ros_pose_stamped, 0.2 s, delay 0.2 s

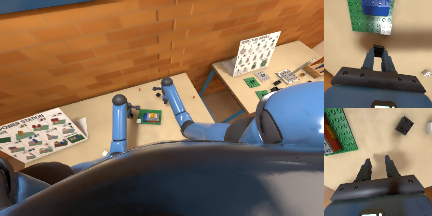R 518 -140 806, 0 0 -100, 96 -28 0, 40. L 441 156 826, 1 1 -100, -92 39 0, 24. Base. Camera 90 -13 1582, 42 -9 -90, -22 -98 0
right_pose: {position: {x: 0.5181, y: -0.1401, z: 0.8065}, orientation: {x: -0.799, y: -0.601, z: -0.002, w: 0.000}}
right_gripper: {position: 0.0404}
left_pose: {position: {x: 0.4407, y: 0.1559, z: 0.8257}, orientation: {x: -0.551, y: 0.834, z: 0.001, w: 0.005}}
left_gripper: {position: 0.0245}
base: {forward: 0.0000, left: 0.0000, turn_left: 0.000}

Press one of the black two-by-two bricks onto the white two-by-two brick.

right_pose: {position: {x: 0.5182, y: -0.1403, z: 0.8064}, orientation: {x: -0.799, y: -0.601, z: -0.002, w: 0.000}}
left_pose: {position: {x: 0.4064, y: 0.1075, z: 0.8234}, orientation: {x: -0.601, y: 0.799, z: -0.002, w: -0.001}}
left_gripper: {position: 0.0004}
base: {forward: 0.0001, left: -0.0001, turn_left: 0.000}
